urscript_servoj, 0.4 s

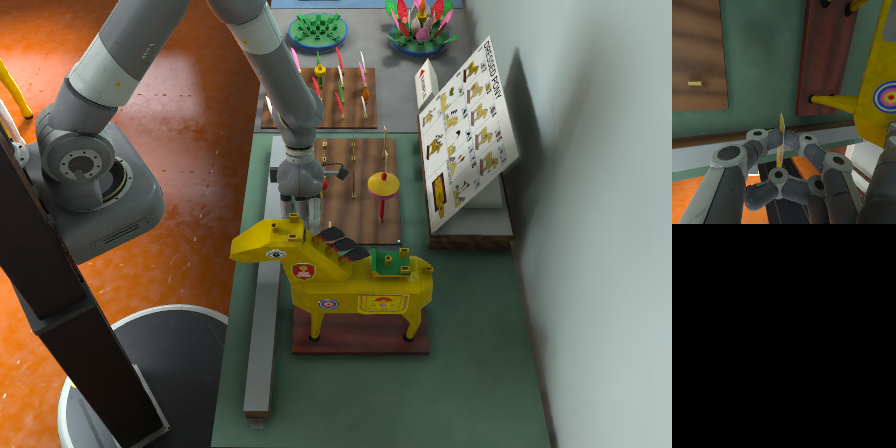R joints 11 36 -1 126 -47 36 138, 414 -166 149, -20 -29 -94, -53 -77 35, 0, tips 0 -12 175, 30 126 155, 0 7 175, -30 -25 119. Torso joints 824. Base. Camera -23 -949 1266, 35 52 -78, 82 -57 -1
servoj([0.1934, 0.6306, -0.0156, 2.2017, -0.8122, 0.6348, 2.4000])
rq_move(255)
set_thumb([0.000, -0.012, 0.175])
set_index([0.030, 0.126, 0.155])
set_middle([0.000, 0.007, 0.175])
set_ring([-0.030, -0.025, 0.119])
set_torso([0.824])
set_base([0.000, 0.000, 0.0000])

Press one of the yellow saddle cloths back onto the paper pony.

servoj([0.2181, 0.6229, -0.0370, 2.2297, -0.8181, 0.5939, 2.3940])
set_thumb([0.000, -0.004, 0.171])
set_index([0.030, 0.127, 0.156])
set_middle([0.000, 0.000, 0.172])
set_base([0.000, 0.000, -0.0002])
